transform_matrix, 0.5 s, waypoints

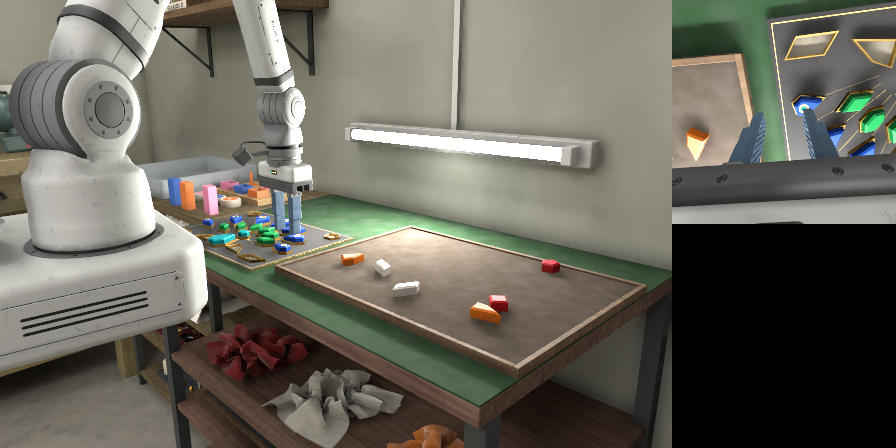R 428 179 69, 0 1 -100, -13 99 1, 38. Base. Camera -53 -733 355, 53 81 -27, 83 -55 -3
matrix: -0.991 -0.130 -0.001 0.428 -0.130 0.991 0.006 0.179 0.000 0.006 -1.000 0.069; gripper: 0.038
base: 0.000 0.000 0.000

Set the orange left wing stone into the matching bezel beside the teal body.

matrix: -0.989 0.149 0.001 0.478 0.149 0.989 0.001 0.074 0.000 0.001 -1.000 0.063
